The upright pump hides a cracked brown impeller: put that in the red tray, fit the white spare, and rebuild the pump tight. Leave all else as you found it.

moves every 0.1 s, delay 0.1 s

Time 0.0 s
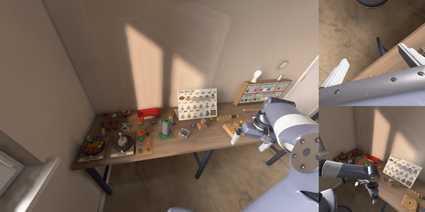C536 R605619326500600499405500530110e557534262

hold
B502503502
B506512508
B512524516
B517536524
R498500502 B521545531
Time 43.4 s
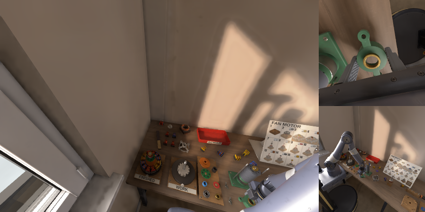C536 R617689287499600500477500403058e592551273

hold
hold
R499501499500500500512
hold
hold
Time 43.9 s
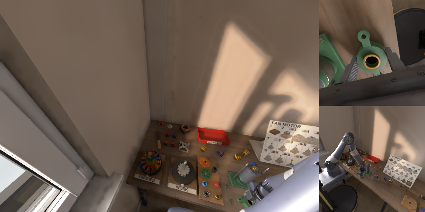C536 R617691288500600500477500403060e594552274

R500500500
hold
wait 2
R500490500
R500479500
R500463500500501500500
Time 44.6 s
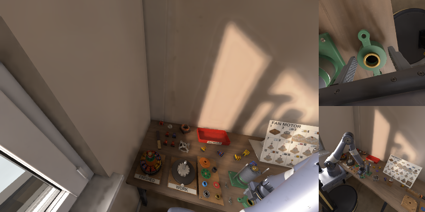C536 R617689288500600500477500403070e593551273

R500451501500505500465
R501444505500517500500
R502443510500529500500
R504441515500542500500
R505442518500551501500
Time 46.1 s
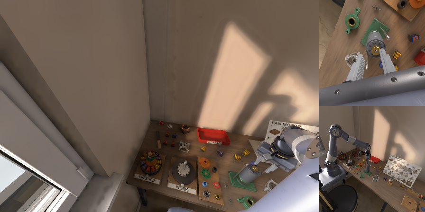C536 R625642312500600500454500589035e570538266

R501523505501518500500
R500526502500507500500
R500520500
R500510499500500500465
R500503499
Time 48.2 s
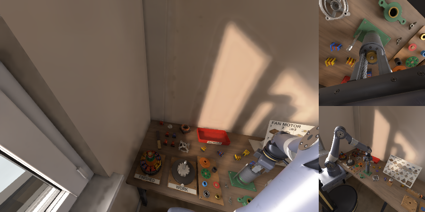C536 R625652314500600500436500423023e574541271

R499499499500446500500
R499499499500446500500
R499500499500446500500
R498500499500450500500
R498500499500468500500
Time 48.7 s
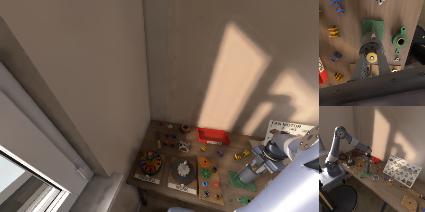C536 R625652314500600500520500402023e574541271

hold
hold
R499500498500500500500
hold
hold
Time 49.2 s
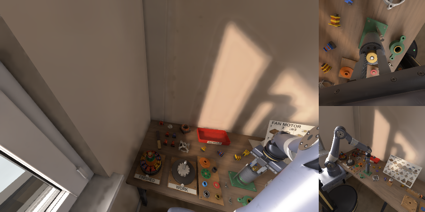C536 R625652314500600500539500408023e574541271

R498500499500501500510
hold
hold
R500499499
R500499499500504500500
R500499499500524500500
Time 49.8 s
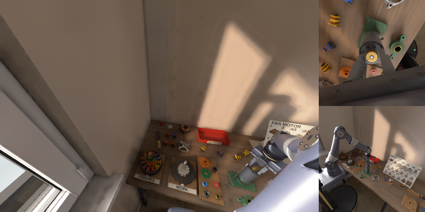C536 R625652314500600500538500407033e574541271

R500500500500546500500
R500500500500556500500
R500500500500558500500
R500499499501559500500
R500499499501559500500
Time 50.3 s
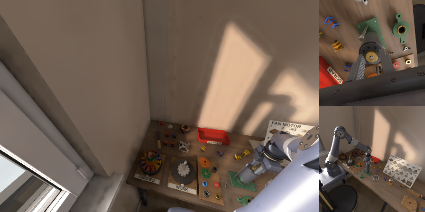C536 R625652314500600500452500412033e574541271

R500500499500558501500
R500500500500558501500
R500500500500559500500
R499499499500558500500
R499499499501558500500
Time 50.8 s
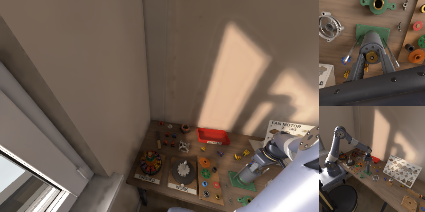C536 R625652314500600500400500502033e574541271

R500500499501559500500
R500500500500559500500
R500500500500558501500
R500499500501558500500
R500499499501559500500
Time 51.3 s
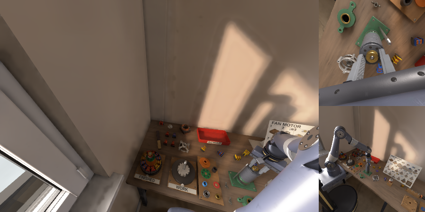C536 R625652314500600500456500590033e574541271

R500499499500559500500
R500500500500558501500
R500500500501558500500
R500500499500558500500
R499499499500559500500
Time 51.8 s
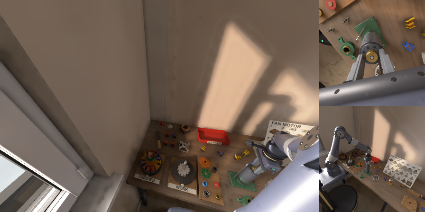C536 R625652314500600500550500586033e574541271

R500500500501558500500
R500500500501559500500
R500500499500555501500
R499499499500538500500
R500499499500519500467
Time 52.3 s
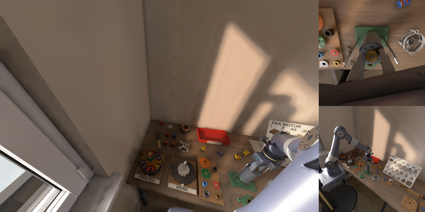C536 R625652314500600500599500490033e574541271

hold
R500500500
hold
R500500500500496500500
R500500500500476500500
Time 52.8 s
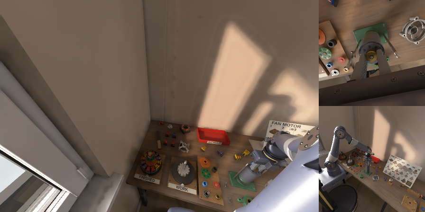C536 R625652314500600500598500481023e574541271

R500500500500453499500
R500500500500443499500
R499500500500441500500
R499500500500441500500
R499500500500440500500
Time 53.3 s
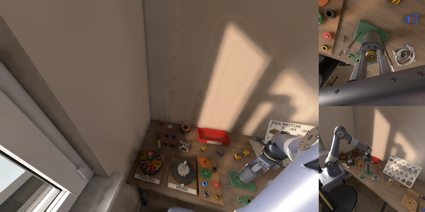C536 R625652314500600500576500565023e574541271

R499500499500441500500
R499500499500440499500
R498500499500440499500
R498500499500441500500
R498500499499441500500
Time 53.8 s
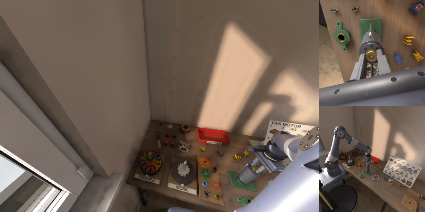C536 R625652314501600500476500597023e574541270

R498500498499441500500
R499500498499441500500
R499500498499441500500
R499500498499440500500
R499500498499442500500
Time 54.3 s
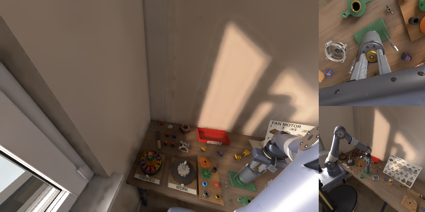C536 R625652314500600501402500522023e574541270

R499500498499441500500
R500500498499440499500
R500500498500440499500
R500500498500441499500
R500500498500441499500
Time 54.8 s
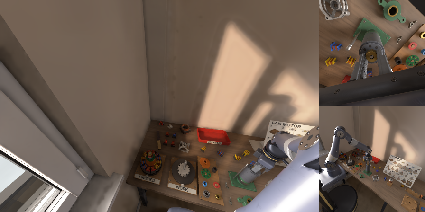C536 R625652314499600500437500423023e574541271

R500500498499441499500
R500500498500441499500
R500500498500445499500
R500500499500465500500
R500500499500487500500
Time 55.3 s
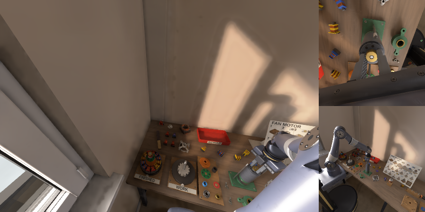C536 R625652314500600500534500406023e574541270

hold
hold
R500500499500500500510
hold
hold
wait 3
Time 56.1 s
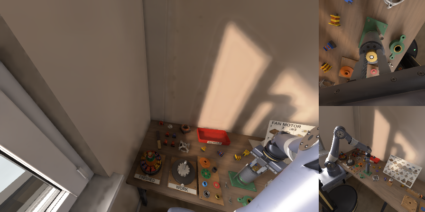C536 R625652314500600500539500408029e574541270

hold
hold
R500499500500513500500
R500499500500536500500
R500500499500553500500
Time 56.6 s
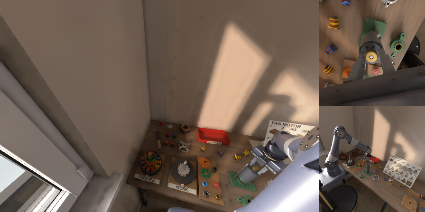C536 R625652314500600500515500401033e574541271

R500500499500558500500
R500499500500559500500
R500499500500559500500
R500500500501558500500
R500500499501558501500
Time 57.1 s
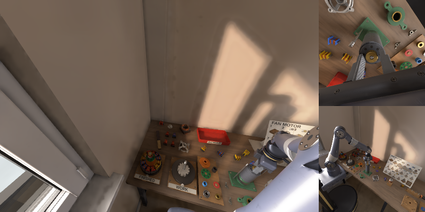C536 R625652314500600500419500441033e574541271

R500499499500558501500
R500500500500558500500
R499500500500559500500
R499499499500558500500
R500499499501558500500
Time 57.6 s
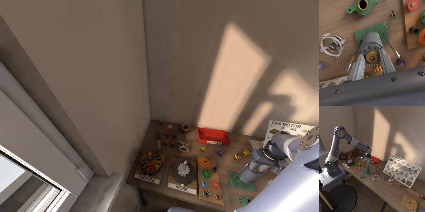C536 R625652314500600500410500544033e574541271

R500500500501558500500
R500500500500558501500
R500500500500559501500
R500500499501559500500
R499499499501558500500
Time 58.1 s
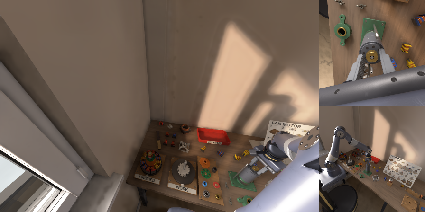C536 R625652314500600500499500600033e574541270

R499499499500558500500
R500500500500558500500
R500500500500559500500
R500499500501559500500
R500499499501558500500
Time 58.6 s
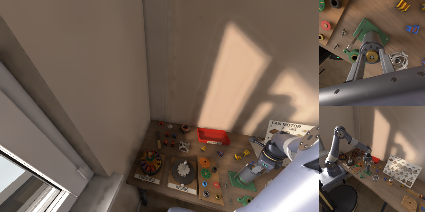C536 R625652314500600500588500547033e574541271

R500500499500559501500
R500500499500547501500
R500500500500526500500
R499499500500511499467
hold
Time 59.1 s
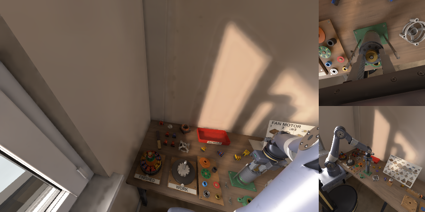C536 R625652314500600500598500481033e574541271

R500500499
hold
hold
hold
R500500499500487500500
R500500499500463500500
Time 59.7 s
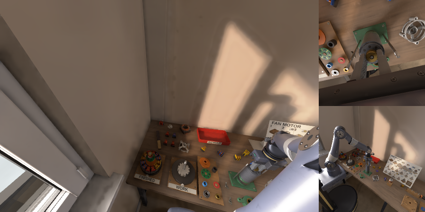C536 R625652314500600500598499482024e574541271

R500500499500446500500
R500500499500442500500
R499500499499441500500
R499500499499441500500
R499500499500441500500
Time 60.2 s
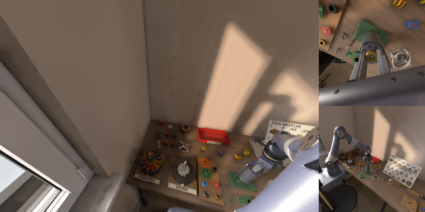C536 R625652314500600500568500573024e574541270

R499500499500441500500
R499500499499441500500
R499500499499440500500
R499500499500441500500
R499500498500441500500
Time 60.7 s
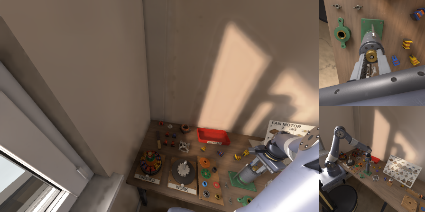C536 R625652314500600500465500594024e574541270

R499500498499441499500
R499500498499440499500
R499500498499441500500
R499500498499441500500
R499500498499441499500
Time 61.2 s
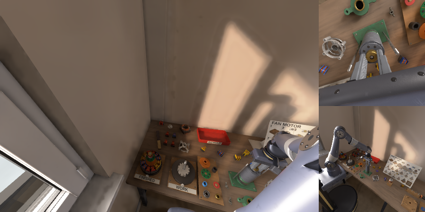C536 R625652314500600501403500522024e574541270

R500500498499441499500
R500500498499441499500
R500500498500441499500
R500500498500440500500
R500500498499440499500
